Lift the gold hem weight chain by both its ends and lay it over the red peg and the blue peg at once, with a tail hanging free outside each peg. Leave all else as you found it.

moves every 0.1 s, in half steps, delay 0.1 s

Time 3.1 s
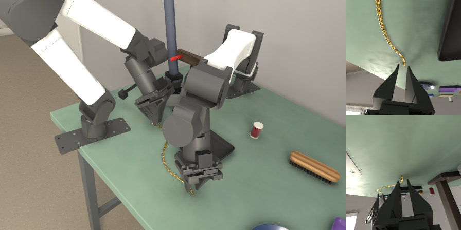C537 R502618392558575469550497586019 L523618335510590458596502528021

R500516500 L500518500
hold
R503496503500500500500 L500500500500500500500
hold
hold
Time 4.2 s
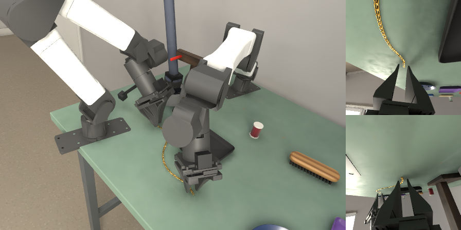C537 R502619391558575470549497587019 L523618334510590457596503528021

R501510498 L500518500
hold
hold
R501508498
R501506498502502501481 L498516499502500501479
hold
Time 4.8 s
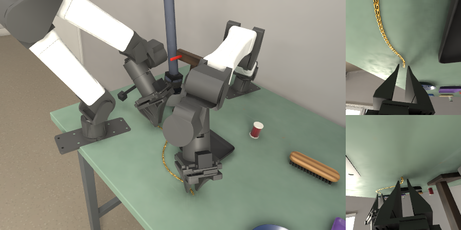C537 R502619391558575470549497587019 L523618334510589457596503528021

hold
hold
R498504495 L515512506
R491490490500504500500 L514498507504498495500
R484472486499506502500 L515480510505496498500
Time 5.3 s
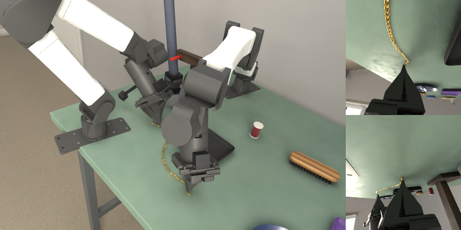C537 R502618391559576471550495587000 L522618334507589456596506528000

R475456482501510503500 L513462511506492502500
R471448481504512501500 L507450511504490506500
R469454480504512501500 L503454510504490506500
R473464481502510501500 L504466508504494506500
R483478487 L502480505503496503500
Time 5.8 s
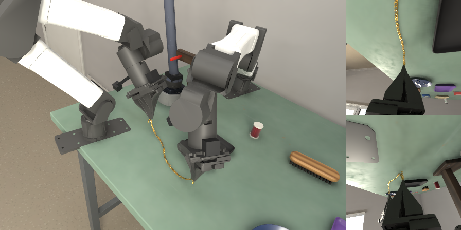C537 R496609387555577468556495582000 L523609336507591459594508534000

hold
hold
hold
hold
hold
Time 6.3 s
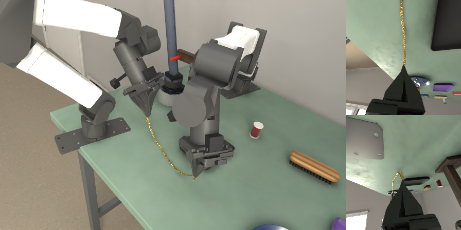C537 R495607386554577467558495582000 L524607336506591459593509535000

hold
hold
hold
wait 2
L501502503
hold
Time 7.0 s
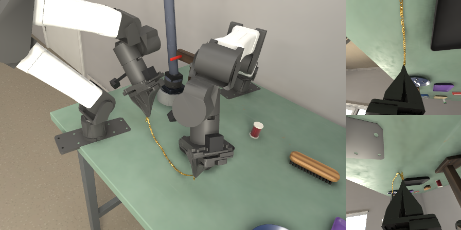C537 R495607386554577467558495582000 L524607336506591459593509535000

hold
hold
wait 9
R501478509507500498500 L505474508502496507500
R501454520513498499500 L510448519502492511500
R501426530520494497500 L516420527502488518500
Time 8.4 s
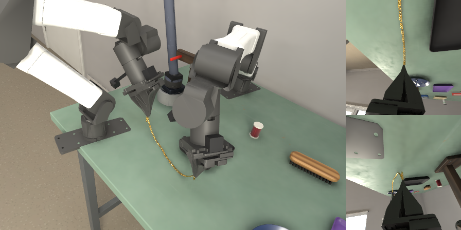C537 R495606386555577468557494582000 L524606337506592461593509536000

R502408535525492496500 L522404534503486520500
R501394539527492495500 L527394538502484524500
R498390540527490495500 L529392543500482523500
R497392542527490495500 L531392548499482521500
R497396544527490497500 L535396554497482520500
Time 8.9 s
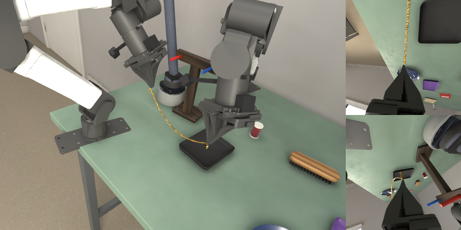C537 R496584395559580487552475582000 L529584345495592462586524546000

R496404545525492496500 L536402565497482518500
R495412547525492496500 L534408570497482518500
R494424551522494498500 L533422578498484516500
R495434558520494497500 L532436587498484516500
R495450558518496496500 L533452589499486515500
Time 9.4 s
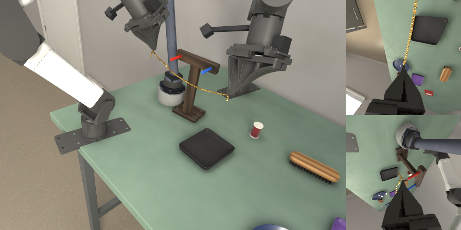C537 R495562406561579507545457578000 L537562360487591460574536557000

R499468555516496497500 L530470586501488513500
R500492547512498496500 L526492578502492511500
R500514540508500496500 L522516566505494510500
R501536526501504496500 L517540540509496505500
R499552515495508496500 L510558519513500500500
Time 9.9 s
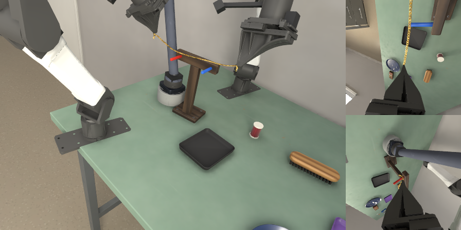C537 R494557418564575517542447574000 L544557380481590460565542564000

R497560507491510497500 L507562505516502497500
R496556505487510495500 L506556500520504497500
R499552502486510497500 L502550501523504496500
R503548499486510497500 L499548504523502496500
R506546496486510497500 L495546507523502496500
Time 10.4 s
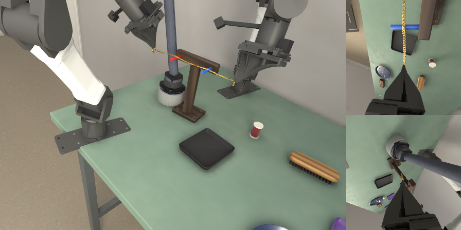C537 R494569420567574506546452575000 L546570383481595474566532568000

R508542495484512496500 L490546509523502496500
R514542490484512496500 L485546512525502496500
R519544488486510497500 L482544515523502496500
R526546482486508497500 L473544520523500496500
R531544480486508497500 L468542524521500495500
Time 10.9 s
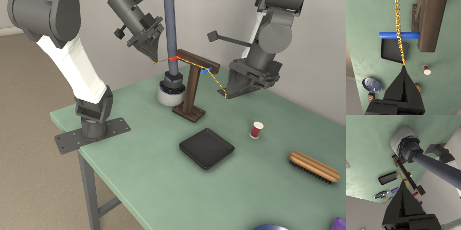C537 R497579417570571491551459576000 L543580385483598493568516572000

R534540476490506498500 L464538527517500496500
R531532480493504502500 L465530525512500496500
R520520486 L479518518
hold
R496508499
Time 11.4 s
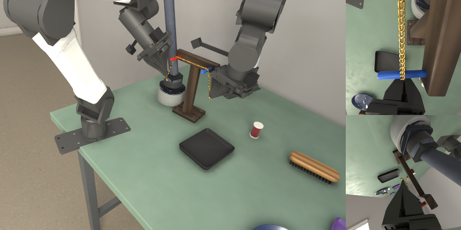C537 R505586413571568482554463576000 L535587391485599506568506573000

L504506495
hold
hold
hold
hold
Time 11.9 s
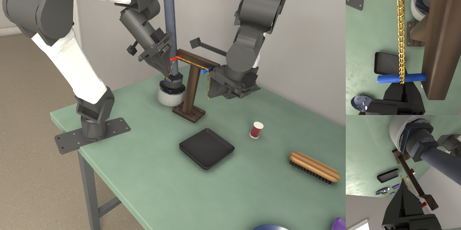C537 R506586412572567482554463576000 L534588392485599506568506573000

hold
hold
hold
hold
hold
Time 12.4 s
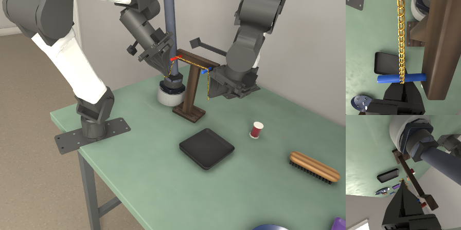C537 R506586412572567482554463576000 L534588392485599506568506573000

hold
hold
hold
hold
hold
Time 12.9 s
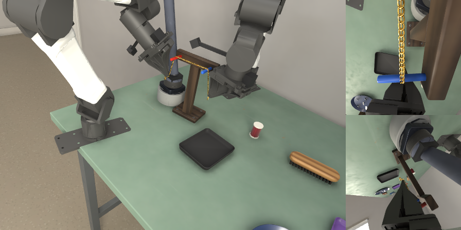C537 R506586412572567482554463576000 L534588392485599506568506573000

hold
hold
hold
hold
hold
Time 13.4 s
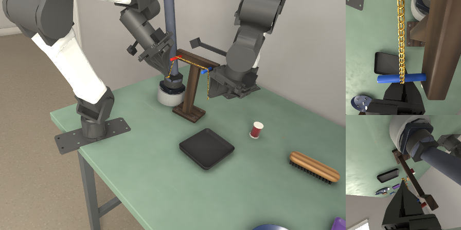C537 R506586412572567482554463576000 L534588392485599506568506573000

hold
hold
hold
hold
hold
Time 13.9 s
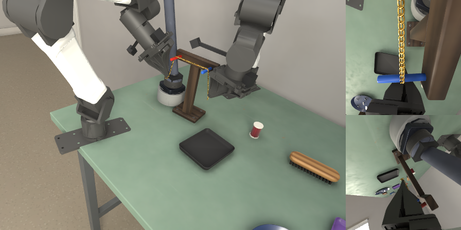C537 R506586412572567482554463576000 L534588392485599506568506573000

hold
hold
hold
hold
hold
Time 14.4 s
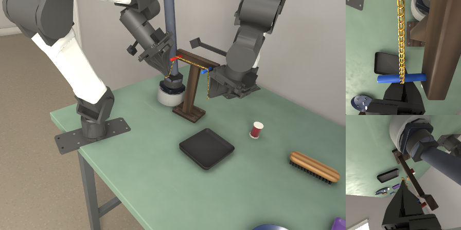C537 R506586412572567482554463576000 L534588392485599506568506573000

hold
hold
hold
hold
hold
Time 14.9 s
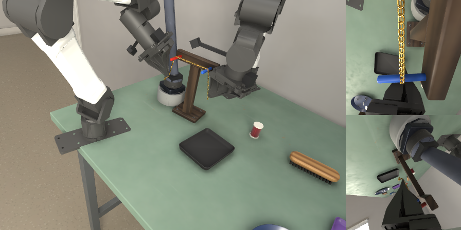C537 R506586412572567482554463576000 L534588392485599506568506573000

hold
hold
hold
hold
hold
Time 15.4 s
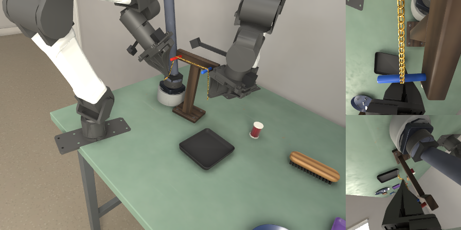C537 R506586412572567482554463576000 L534588392485599506568506573000

hold
hold
hold
hold
hold
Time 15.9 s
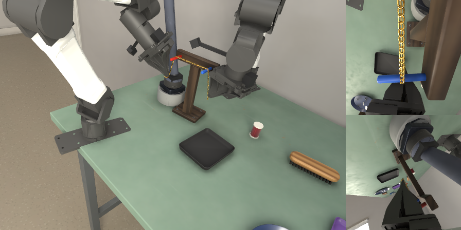C537 R506586412572567481554463576000 L534588392485599506568506573000

hold
hold
hold
hold
R491508501500498506522 L504504495498500495522
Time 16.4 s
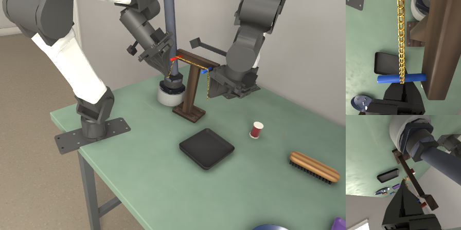C537 R506586412572567481554463576000 L534588392485599506568506573000

hold
L506504496499500497500
hold
hold
R487502506 L510502491498500499500
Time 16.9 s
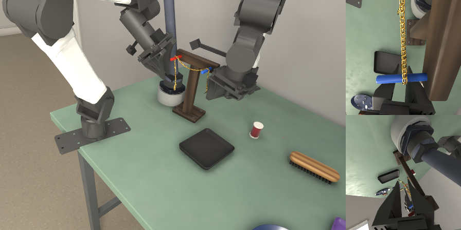C537 R505587413571568482554464576022 L535588391486599506568505573022

R473498516500496504500 L524500477
R458488527502490507500 L539496463495500502500
R448480536505482510500 L552490453492498505500
R442474540506480513500 L557486451490498505500
R440470542504480512500 L556482446490498505500
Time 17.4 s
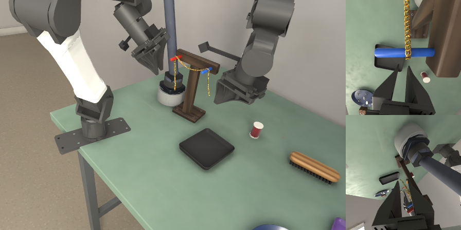C537 R499585417569571487551465579022 L541587385485599503568509573022

R448470536503486510500 L550484452492498504500
R459472530502490505500 L539486463
R473480520 L525490477
hold
hold
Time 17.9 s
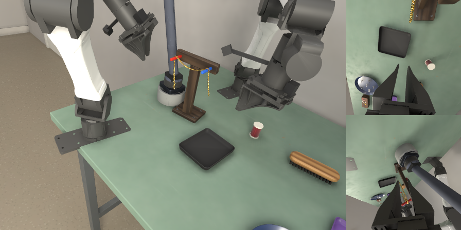C537 R488579425565576497544466583022 L552584375482598497567514573022

hold
hold
hold
hold
hold
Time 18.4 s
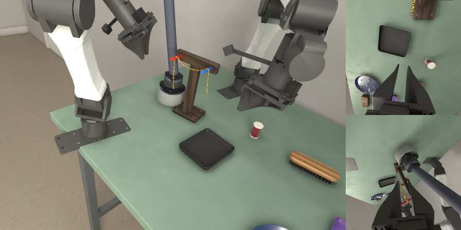C537 R487578425565576497544466583022 L552584375482598497566514573022

hold
hold
hold
hold
hold
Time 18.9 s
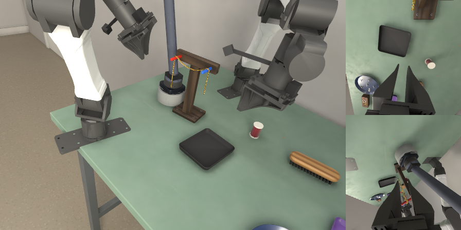C537 R487578425565576497544466583022 L552584375482598497566514573022

hold
hold
hold
hold
hold
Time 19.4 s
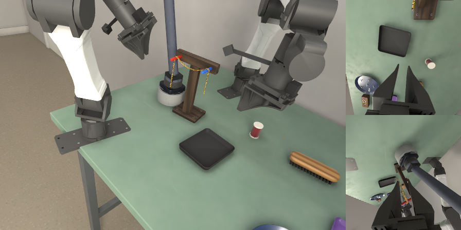C537 R487578425565576497544466583022 L552584375482598497566514573022

hold
hold
hold
hold
hold
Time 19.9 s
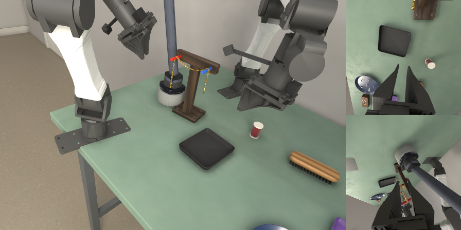C537 R487578425565576497544466583022 L552584375482598497566514573022

done
